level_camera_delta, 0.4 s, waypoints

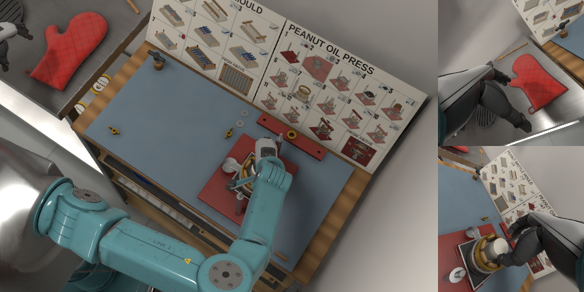R 100 1177 436, 1 100 3, 10 -3 99, 53, tips 15 13 124, 24 80 126, 7 80 126. L -585 1195 787, 0 100 0, -42 0 -91, 96, tips 15 12 123, 21 -106 124, 4 -106 125. Base. Camera 1387, -1 92 38, 100 1 0

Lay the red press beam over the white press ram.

R492484512500503499491t500504500i500497500m499496499 Lt500500500m500500500 B500500500
